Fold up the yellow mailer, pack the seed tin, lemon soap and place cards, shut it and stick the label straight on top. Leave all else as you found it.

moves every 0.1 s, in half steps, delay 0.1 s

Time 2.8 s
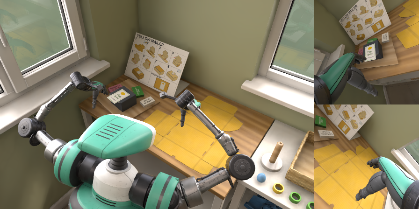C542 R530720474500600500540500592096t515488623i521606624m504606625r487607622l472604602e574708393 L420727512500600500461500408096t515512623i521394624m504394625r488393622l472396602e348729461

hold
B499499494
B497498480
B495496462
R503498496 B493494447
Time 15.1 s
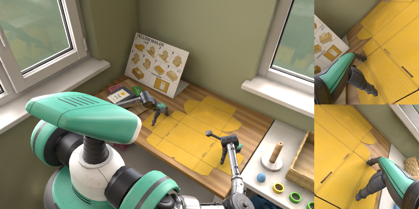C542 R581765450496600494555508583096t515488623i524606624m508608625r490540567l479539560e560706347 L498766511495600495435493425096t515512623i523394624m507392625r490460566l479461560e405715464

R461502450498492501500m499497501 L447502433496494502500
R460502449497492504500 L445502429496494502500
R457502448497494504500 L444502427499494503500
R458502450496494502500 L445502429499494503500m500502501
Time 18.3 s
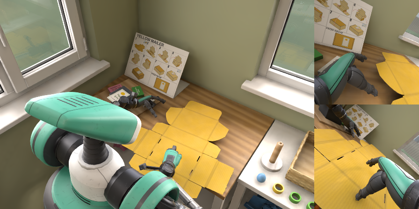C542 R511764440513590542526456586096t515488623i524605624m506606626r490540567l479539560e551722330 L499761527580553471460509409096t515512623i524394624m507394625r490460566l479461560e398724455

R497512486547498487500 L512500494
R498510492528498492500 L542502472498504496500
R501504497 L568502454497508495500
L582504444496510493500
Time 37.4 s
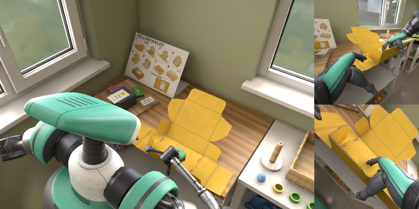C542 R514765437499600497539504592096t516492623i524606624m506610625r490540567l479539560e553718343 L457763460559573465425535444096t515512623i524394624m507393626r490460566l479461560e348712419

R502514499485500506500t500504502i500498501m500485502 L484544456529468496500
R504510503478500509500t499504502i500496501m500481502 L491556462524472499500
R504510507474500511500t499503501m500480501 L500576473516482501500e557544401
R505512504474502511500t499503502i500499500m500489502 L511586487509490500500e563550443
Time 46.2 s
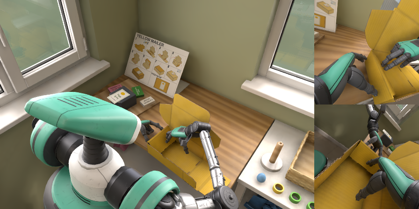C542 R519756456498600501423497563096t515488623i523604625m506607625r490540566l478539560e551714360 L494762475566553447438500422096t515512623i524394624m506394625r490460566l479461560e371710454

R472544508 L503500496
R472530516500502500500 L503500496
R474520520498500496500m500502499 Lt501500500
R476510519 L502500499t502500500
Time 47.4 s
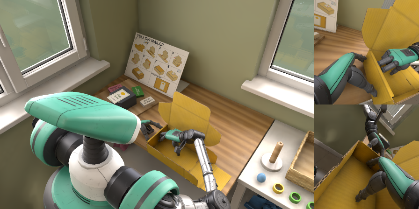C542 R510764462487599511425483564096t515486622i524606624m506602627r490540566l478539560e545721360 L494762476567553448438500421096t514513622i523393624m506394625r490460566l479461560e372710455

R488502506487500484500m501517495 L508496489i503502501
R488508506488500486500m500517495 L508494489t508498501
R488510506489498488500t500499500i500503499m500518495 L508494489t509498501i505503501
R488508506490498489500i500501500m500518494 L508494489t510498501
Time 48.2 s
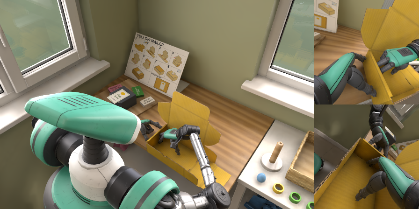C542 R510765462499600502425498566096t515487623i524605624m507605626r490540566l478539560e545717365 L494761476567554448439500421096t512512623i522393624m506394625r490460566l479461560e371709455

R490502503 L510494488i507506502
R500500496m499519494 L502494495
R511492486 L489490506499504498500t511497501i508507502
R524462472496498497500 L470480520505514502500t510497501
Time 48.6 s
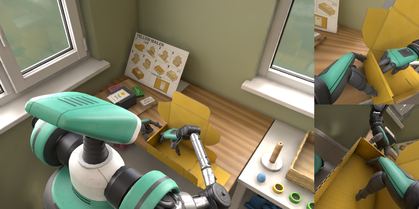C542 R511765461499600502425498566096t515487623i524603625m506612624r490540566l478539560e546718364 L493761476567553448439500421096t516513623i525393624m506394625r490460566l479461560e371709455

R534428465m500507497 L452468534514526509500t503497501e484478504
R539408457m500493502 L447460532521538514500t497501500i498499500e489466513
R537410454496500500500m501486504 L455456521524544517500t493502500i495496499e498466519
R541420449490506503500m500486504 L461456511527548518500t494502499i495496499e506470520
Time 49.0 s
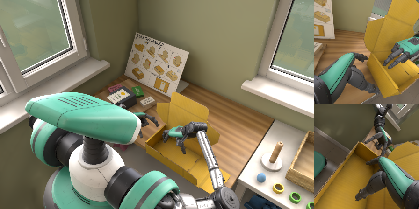C542 R517751454500600501424499565096t515487623i524603625m506618622r490540566l478539560e552714359 L484755482552563442424502435096t520511624i528398625m506394625r490460566l479461560e368705455

R550436445486514507500 L465458507529548517500
R560456438480524510500m500496501 L471460501531548516500i498499500
R569472433476530510500 L479464498531548516500
R573484428472534512500 L492472488532550510500
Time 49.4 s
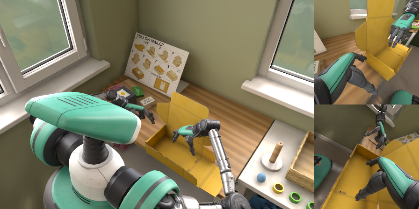C542 R528740442494599491432503574096t515487623i524603625m506607625r490540566l478539560e558709350 L476747483525579444407503463096t515512623i524395625m506394625r490460566l479461560e369700459

R573486428473534514500e522474442 L503480480531550504500
R571490432473536514500 L513488473531550500500
R569490437474536516500 L518490470532548497500
R557496446477536516500 L521492467531550495500
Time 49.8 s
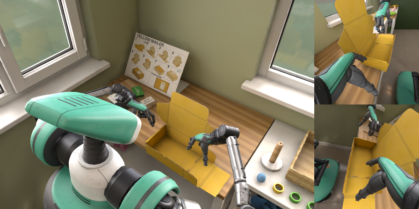C542 R542737428481595476452512587096t515487623i524603625m506607625r490540566l478539560e562704338 L476744480505591459400505498096t515512623i523396625m506394625r490460566l479461560e375701462

R546498458481538519500 L521492467533550494500
R535504468485538519500 L522494468533550494500
R530506475488540520500 L522498468531548495500
R527508477488540520500 L526506473529548494500
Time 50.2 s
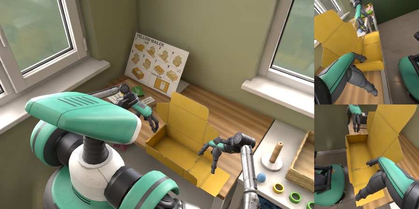C542 R550737419462588473474518595096t515487623i524603625m506607625r490540566l478539560e563702329 L480743474497598480406504534096t515512623i523396625m506394625r490460566l479461560e381703464

R525508478488540520500 L530522480528544492500e539510509
R525508478489540522500 L531550491520538492500
R524508476490540521500 L526572498514528493500
R525508478490540521500 L515570499506516495500
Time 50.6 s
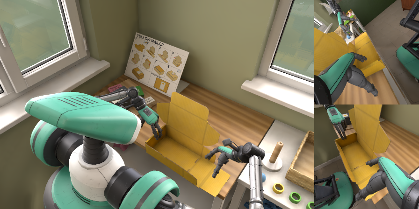C542 R555738415442579479498524597096t515487623i524603625m506607625r490540566l478539560e562701321 L486750471499600498420500561096t515512623i523396625m506394625r490460566l479461560e389706466

R524510481490538521500 L506548499
R525512492490540521500 L500528500502500499500
R529518503493540522500 L496522502
R534530527498540521500 L491524505
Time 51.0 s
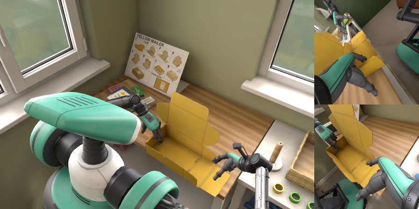C542 R559740413427568493521532592096t515487623i524603625m506607625r490540566l478539560e561699314 L488757471502600501423501564096t515512623i523396625m506394625r490460565l479461560e391710464

R540538551499540521500 L490522507r500500501
R540546569501540520500e497532538 L496522502r500500501
R540544574503540519500 L505522493r500500501
R528532553502528512500
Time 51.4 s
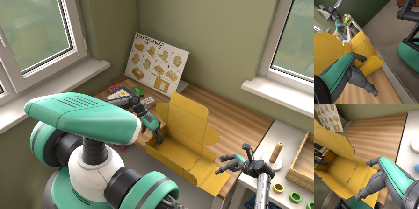C542 R566748423419556515541537584096t515487623i524603625m506607625r490540566l478539560e560704318 L488758471503600501423501564096t515512623i523396625m506394625r490460565l479461560e391710464

L499514498r500499502
L495478498
L497436495r500499503
L515410485
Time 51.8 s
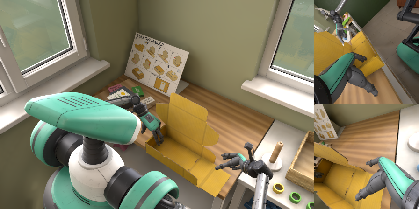C542 R569750429418553522546538580096t515487623i524603625m506607625r490540566l478539560e560707322 L488755471501600501423501564096t515512623i523396625m506394625r490460566l479461560e391710464

L531418473r500500499
L557448457r500500499
L579476448e573504510
L585502447
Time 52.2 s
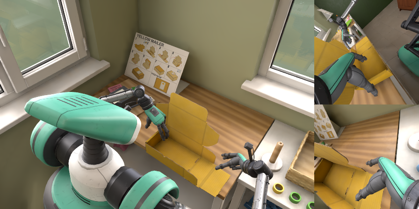C542 R569750429418553522546538580096t515487623i524603625m506607625r490540566l478539560e560707322 L496741464500600500423500564096t515512623i523396625m506394625r490460566l479461560e397707467

L579520452
L557552471
L537578490499500498500
L518604509
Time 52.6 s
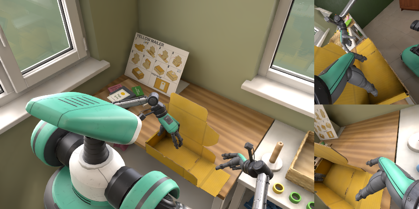C542 R569750429418553522546538580096t515487623i524603625m506607625r490540566l478539560e560707322 L511748457499600500423499564096t515512623i523396625m506394625r490460566l479461560e411710467

L508612516
L502592512
L501558506
L501526502
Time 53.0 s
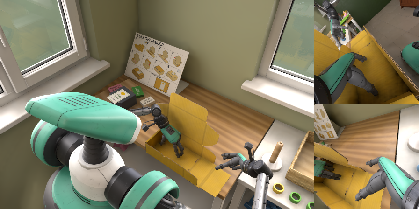C542 R569750429418553522546538580096t515487623i524603625m506607625r490540566l478539560e560707322 L513767459500600499423500564096t515512623i523396625m506394625r490460566l479461560e414717462

hold
hold
hold
Lm499499501
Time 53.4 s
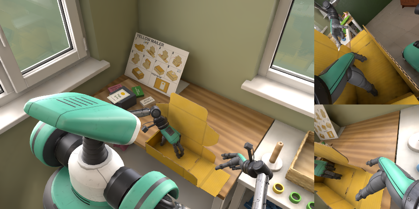C542 R569750428418553522546538580096t515487623i524603625m506607625r490540566l478539560e560707322 L513768459502600499423502564096t515513622i523396625m507394625r490460566l479461560e414718462

hold
Lt499499500
hold
Lm499498501
R481508519 Lm499498502
R448520547 Lt499500499
R427520538501498502500 Lt499503498m498498501
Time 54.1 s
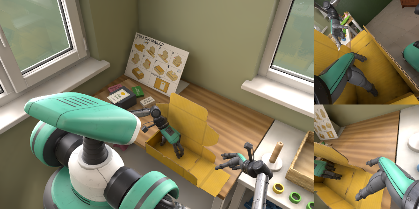C542 R568750429418553522547538580096t515487623i524603625m506607625r490540566l478539560e560707322 L513767459502600499423502564096t515512622i523396625m507394625r490460566l479461560e414718462

R430508496
R436498463
R431496462 Lm498498501
R423496481i500502499
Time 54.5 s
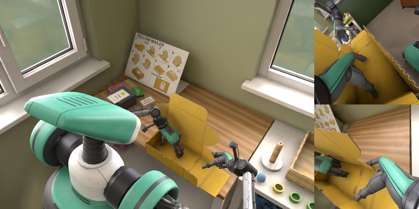C542 R554752431418553522546538580096t515487623i524604625m506607625r490540566l478539560e558708319 L513768459503600499424503564096t514514621i523396625m507394625r490460566l479461560e413718462

R420498507
R431500531e500508518 Lt501498502m498497500
R447502550 Lm498497500
R468502559 Lt501497502
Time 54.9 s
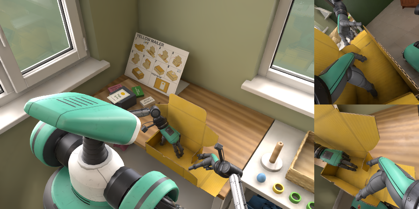C542 R538752431418553522546538580096t515487623i523603625m506607625r490540566l478539560e558707315 L513768459503600499423503564096t514515621i523396625m507394626r490460566l479461560e413718461

R486504559i501505498
R513498511
R539492440 Lt501496501
R560494390507496496500i500504499
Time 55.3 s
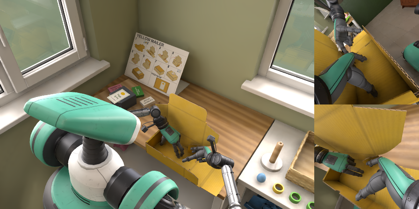C542 R534752440418553522546538580096t515487623i523603625m506605625r490540566l478539560e558711323 L513768459502600499423502564096t515514622i523396625m506392625r490460566l479461560e413718461

R565500378518488491500 Lt501496501
R559506384527482486500i500502499
R542512386533480485500 L497514499m500499501
R517520385536478486500 Lt501499500
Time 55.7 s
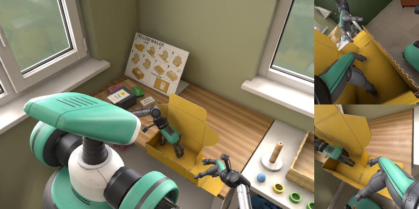C542 R546752417420555523543526587096t515487623i523606624m506606625r490540566l478539560e557701304 L513768459502600499423502564096t515513622i523396625m505393625r490460566l479461560e413718461

R495526386537476488500 Lt500502499m500500501
R483524405532480488500 Lt500504499
R480518436523488493500 Lt500503499
R478512462514492497500 Lm500500501
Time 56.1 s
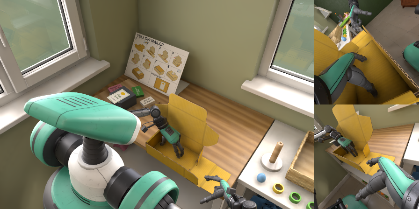C542 R547756395422557525531500595096t515487623i523606624m506606625r490540566l478539560e554688292 L513768459503600499423503564096t515514621i523396625m505393625r490460566l479461560e413718461

R476510472511492499500 Lm501500500
R476510472511494499500
R476512467511494499500e473520469
R476510474508496498500e468528469 Lm501501501
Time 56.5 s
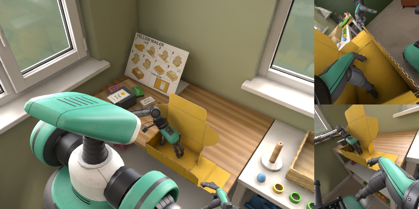C542 R543758388423557528527490596096t515487623i523606624m506606625r490540566l478539560e553684289 L513768459503600499423503564096t515516620i523396625m506393625r490460566l479461560e413718461

R455508512e473544482
R433508557e479564499
R454504580502498499500e488578520
R503498580502496499500e496578536 Lm501502501
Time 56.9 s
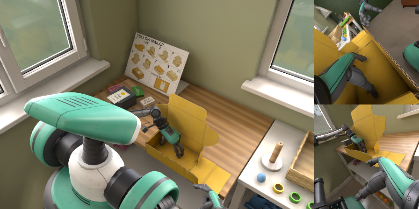C542 R534760389422557528525487596096t515487623i523606624m506606625r490540566l478539560e547693285 L513768459503600499423502564096t515516620i523396625m506393625r490460566l479461560e413718461

R534494575500494500500 Lm501502502
R535496576500492500500
R512496579499490498500m500502500
R486498577499490498500
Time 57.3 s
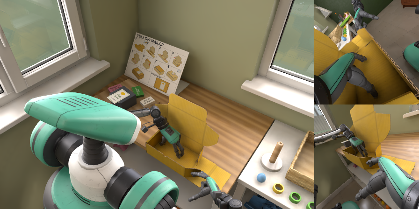C542 R536760405421556524520486597096t515487623i523605624m506605625r490540566l478539560e548708295 L513768459503600499423503564096t515516620i523396625m506393625r490460566l479461560e413718461

R463498564499490498500i500503499
R449500544500490500500i501503499
R443502520500490500500i501503499 Lm501502501
R447502502502492499500
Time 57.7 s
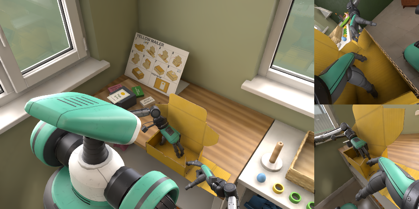C542 R530759418419557518512487598096t515487623i523605624m506607625r490540566l478539560e549716306 L513768459503600499423503564096t515516620i523396625m506393625r490460566l479461560e413718461

R500498487502500499500m500499500
R569494476500510500500i501500500e508474480
R585492477500512500500i501499500
R548496489i500498501
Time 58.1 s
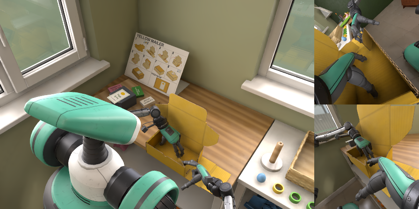C542 R529759416420557518512486598096t515487623i524608623m506606625r490540566l478539560e549715305 L513768459503600499423503564096t515516620i523396625m506393625r490460566l479461560e413718461

Lm501503501
hold
hold
R500500500 Lt499499500m501503502
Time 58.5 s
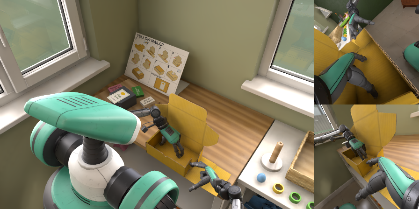C542 R535758415420557520515486598096t515487623i524606624m506606625r490540566l478539560e549714304 L513768459503600499423503564096t515516620i523396625m506393625r490460566l479461560e413718461

hold
R513500477503508492500 Lm501503502
R528502445510518479500e497444434 Lt499500500
R534504426512524471500
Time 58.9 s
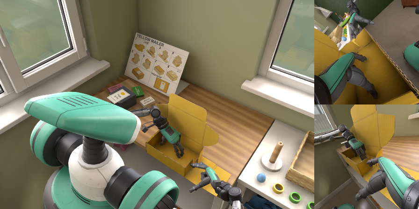C542 R537759412423559524518484597096t515487623i524606624m506606625r490540566l478539560e549712302 L513768459503600499423503564096t515516620i523396625m507393625r490460566l479461560e413718461

R516508435514524470500
R498512449513524473500
R482520457513528473500e429502433 Lm501503501
R468528460514532470500e388536427 Lt500500501
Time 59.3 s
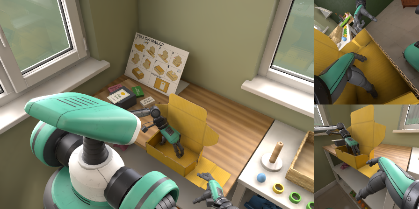C542 R541761400443570542530470591096t515487623i524606624m506606625r490540566l478539560e545700286 L513768459503600499423503564096t514516620i523396625m506393625r490460566l479461560e413718461

R460536462515536468500
R458548467513534469500
R464564478510528475500 Lt501499500
R470588495505518484500 Lm501504502
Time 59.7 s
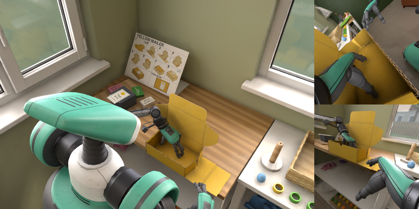C542 R534770393471575559542454578096t515487623i524606624m506606625r490540566l478539560e519709274 L513768459503600499423503564096t514517621i523396625m506393625r490460566l479461560e413718461

R490584519504510491500
R523550549e510554546
R543504557e570522531 Lt501500500
R534470536498500501500
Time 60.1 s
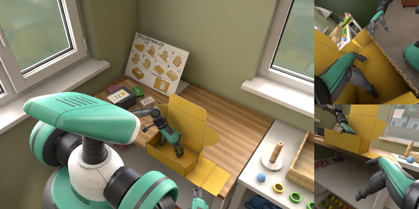C542 R534782399479575563544449574096t515487623i524606624m506605625r490540566l478539560e502724280 L513768459503600499423503564096t515516620i523396625m506393626r490460566l479461560e413718461

R515452515498496501500m500502500
R512448510498484501500
R514446513499474503500 Lt499499500m503505501
R512442519501468506500m500506498
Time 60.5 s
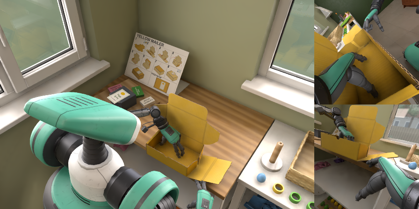C542 R538774402475575561539450577096t515487623i524606624m507602626r490540566l478539560e516720280 L513768459503600499423503563096t516516620i523396625m504392626r490460566l479461560e413718461

R503440523498472519500m499506498 Lt499500500m504506501
R487444527493486539500m500502499
R476454528492502554500i502505498m500499500 Lt498500500
R474468524494520555500m500498501 Lt498499500
